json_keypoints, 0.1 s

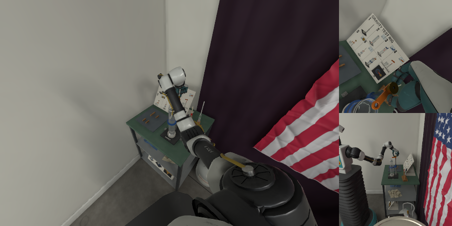R 565 -452 365, -1 0 -100, 61 -79 0, 30, tips 14 24 124, 24 69 125, 6 69 125, -10 41 61, -22 40 55. Base. Head -33 42. Camera 62 -50 799, 62 -41 -67, -55 -84 0
{"arm": {"points": [565.9, -451.9, 484.7, 549.8, -432.2, 364.7, 580.6, -471.9, 364.6], "thumb": [14.4, 23.9, 124.4], "index": [23.8, 69.1, 125.1], "middle": [5.7, 69.2, 124.7], "ring": [-9.9, 41.1, 60.6], "little": [-22.0, 40.3, 54.9]}, "base": [0.0, 0.0, 0.000], "head": [-0.582, 0.733]}

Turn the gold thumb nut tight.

{"arm": {"points": [565.7, -451.3, 484.6, 542.4, -440.5, 364.7, 587.8, -462.8, 364.5], "thumb": [14.1, 24.0, 124.3], "index": [23.7, 69.5, 125.1], "middle": [5.7, 69.3, 124.7], "ring": [-9.9, 39.1, 63.6], "little": [-21.2, 39.4, 58.5]}, "base": [-0.1, -0.1, 0.000]}
